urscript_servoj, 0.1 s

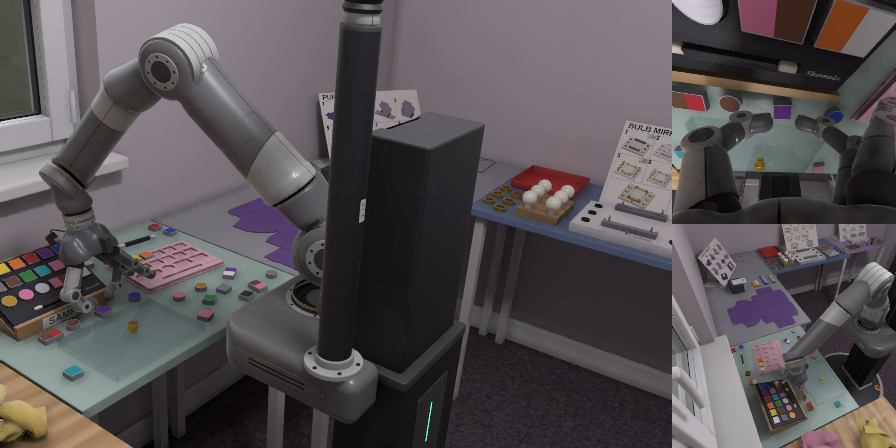R joints -27 38 -18 102 -6 61 71, 553 106 30, -16 -8 -98, 14 -99 6, 26, tips 0 -26 158, 30 122 160, 0 24 161, -30 122 159. Torso joints 656. Base. Camera -504 877 756, 50 -78 -39, -83 -56 7
servoj([-0.4748, 0.6583, -0.3087, 1.7769, -0.1132, 1.0707, 1.2374])
rq_move(211)
set_thumb([0.000, -0.026, 0.158])
set_index([0.030, 0.122, 0.160])
set_middle([0.000, 0.024, 0.161])
set_ring([-0.030, 0.122, 0.159])
set_torso([0.656])
set_base([0.000, 0.000, 0.0000])

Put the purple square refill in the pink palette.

servoj([-0.4722, 0.6730, -0.3047, 1.7836, -0.0997, 1.0440, 1.2426])
rq_move(210)
set_index([0.030, 0.126, 0.155])
set_ring([-0.030, 0.125, 0.156])
